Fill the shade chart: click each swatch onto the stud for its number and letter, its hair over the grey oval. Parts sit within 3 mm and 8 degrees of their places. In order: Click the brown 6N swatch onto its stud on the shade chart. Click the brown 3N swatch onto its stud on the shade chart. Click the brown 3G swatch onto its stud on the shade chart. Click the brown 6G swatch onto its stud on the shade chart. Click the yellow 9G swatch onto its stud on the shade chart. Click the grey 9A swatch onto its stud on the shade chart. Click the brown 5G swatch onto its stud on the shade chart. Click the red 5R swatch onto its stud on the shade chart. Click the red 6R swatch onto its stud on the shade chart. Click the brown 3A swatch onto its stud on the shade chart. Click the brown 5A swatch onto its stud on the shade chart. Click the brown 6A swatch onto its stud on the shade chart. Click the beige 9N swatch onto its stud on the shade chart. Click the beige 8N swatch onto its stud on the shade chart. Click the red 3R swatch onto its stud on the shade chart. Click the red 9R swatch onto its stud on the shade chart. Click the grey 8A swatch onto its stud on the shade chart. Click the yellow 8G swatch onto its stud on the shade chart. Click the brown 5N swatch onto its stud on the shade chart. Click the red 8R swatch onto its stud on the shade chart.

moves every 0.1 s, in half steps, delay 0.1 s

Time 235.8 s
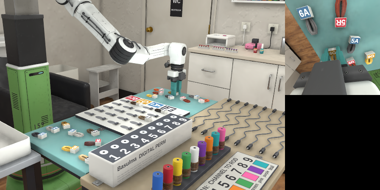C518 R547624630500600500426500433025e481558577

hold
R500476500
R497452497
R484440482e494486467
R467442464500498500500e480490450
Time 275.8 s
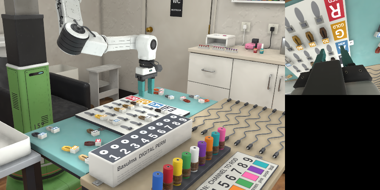C518 R509609580500600500570500571051e438539529

R587498556500514500500
R585500556500514500500
R587500556500512500500
R587504556501512498500
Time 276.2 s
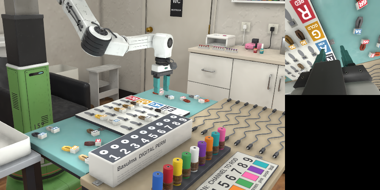C518 R527608592499600500577500564051e458542538

R587510556499512497500
R585518556499512497500
R583526555501512498500
R568536544501510498500
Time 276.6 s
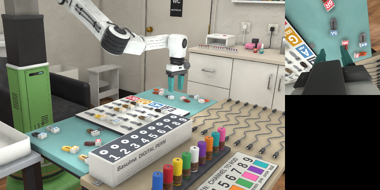C518 R544611603500600500581500558051e475543552

R550540530
R529532514498502499500
R511520505
R502510501501500498500
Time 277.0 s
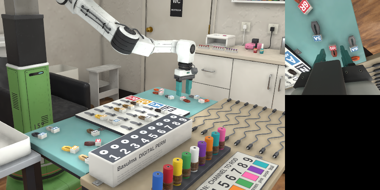C518 R555618610499600500584501554051e484545564

hold
hold
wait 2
R498500499
hold
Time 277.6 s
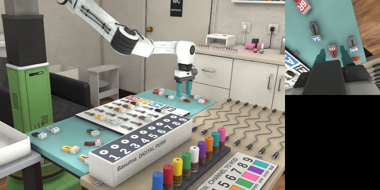C518 R555619610500600500584500554051e483545564

R498500499
hold
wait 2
R499514502500502500460
R497528501500502500460
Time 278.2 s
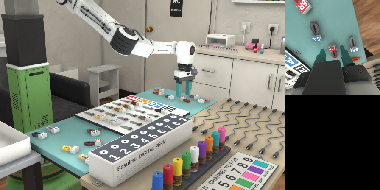C518 R555619610500600500584500554051e483546564

R497526501500502500460
R500514500500500500460
R500506500500500500462
R500502500
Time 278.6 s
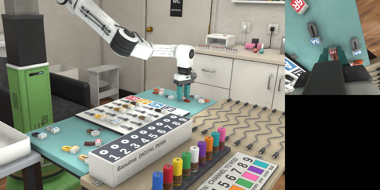C518 R554624610500600500585500553029e483548565

hold
hold
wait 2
R498476499
R496454498500502500500e502480481
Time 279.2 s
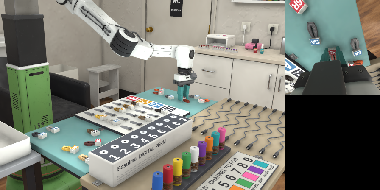C518 R554624610500600500585500553025e483548566

R482440492500514500500e490480467
R462442486500530500500
R440452477500554500500
R426466471499574502500
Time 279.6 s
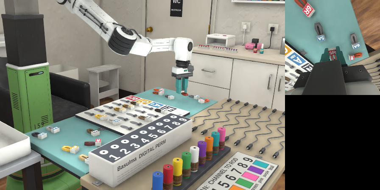C518 R550614608501600500590499544025e480545559

R417478469501586503500
R417488469501590503500
R417496469499590502500e415552486
R416500468499590502500e420532474
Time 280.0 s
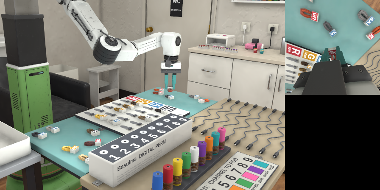C518 R534608602501600501599499487025e464555553

R416500468500590500500e425508462
R416500467500590500500e430490451
R417500469501590503500e432482451
R416502468501590503500e423494465
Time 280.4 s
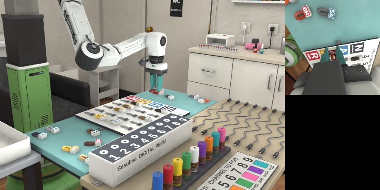C518 R517608595502600500571499430025e448558545

R416502468501588503500e416498473
R416504468501588503500e404514490
R416506467501590503500e396528510
R417510469500590500500e389538527
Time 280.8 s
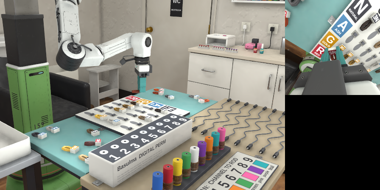C518 R500608589500600500515500401025e430558540

R417518469500588500500e386534534
R422526469499584502500
R435532474499564502500
R452534484499542502500
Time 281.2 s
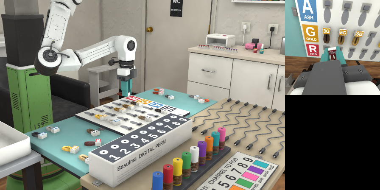C518 R483612582501600500453501412025e406565546

R473528491500522500500
R491520496
R498510499
R500504500
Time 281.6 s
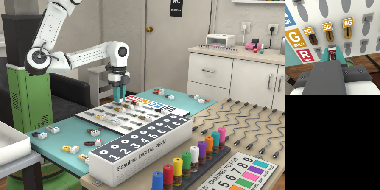C518 R476618580501600500436500423025e396566550

hold
hold
R500506500
R500512500
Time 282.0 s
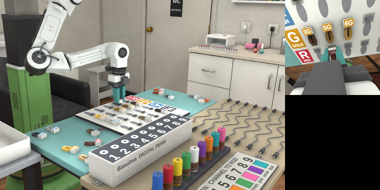C518 R476618580500600500436500423025e396566550

R502514501
R502510501
hold
hold
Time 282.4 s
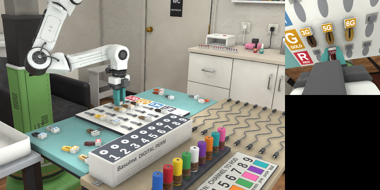C518 R476621580500600500436500423025e396566550

hold
R500508500
R500516500
R500522500
R498528499
